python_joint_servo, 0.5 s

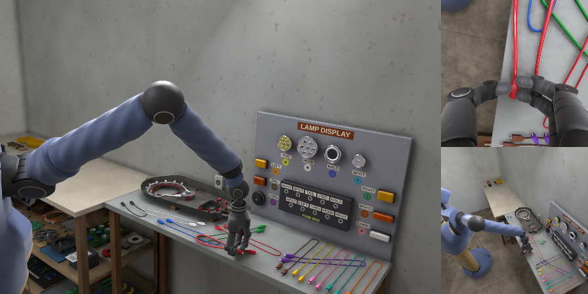R joints 40 137 -90 106 -40 22 111, 45 -950 23, 5 -4 -100, 75 -66 6, 6, tips 0 -16 158, 15 11 160, -15 13 160. Torso joints 594. Base. Camera -1272 -596 832, 94 -19 -28, -19 -98 4
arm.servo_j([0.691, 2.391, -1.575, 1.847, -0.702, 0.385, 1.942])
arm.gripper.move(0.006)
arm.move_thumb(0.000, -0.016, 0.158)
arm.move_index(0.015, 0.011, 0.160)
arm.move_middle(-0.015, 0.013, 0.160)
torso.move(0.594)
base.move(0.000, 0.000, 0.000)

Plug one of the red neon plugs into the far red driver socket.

arm.servo_j([0.672, 2.422, -1.530, 1.861, -0.728, 0.414, 1.949])
arm.gripper.move(0.000)
arm.move_thumb(0.000, -0.009, 0.154)
arm.move_index(0.015, 0.005, 0.157)
arm.move_middle(-0.015, 0.006, 0.157)
